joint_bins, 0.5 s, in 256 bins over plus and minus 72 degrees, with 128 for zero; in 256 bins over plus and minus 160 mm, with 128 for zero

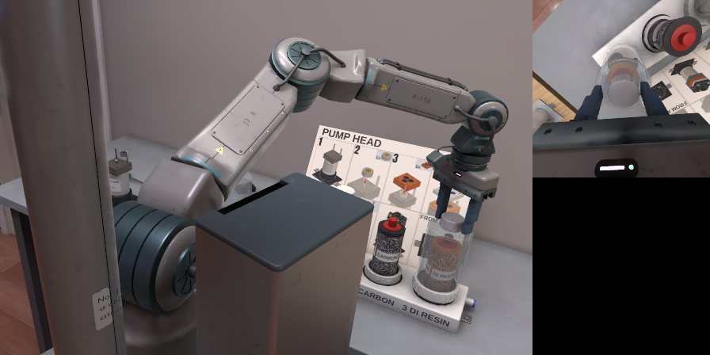R joints 74 63 -65 73 56 76 152, -105 -605 1024, -1 0 -100, 95 -31 -1, 56. Torso joints 600. Base. Camera -351 276 1497, 58 -69 -44, -74 -66 6

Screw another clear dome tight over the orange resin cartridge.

133 121 143 127 114 121 31 129 128 128 128 128
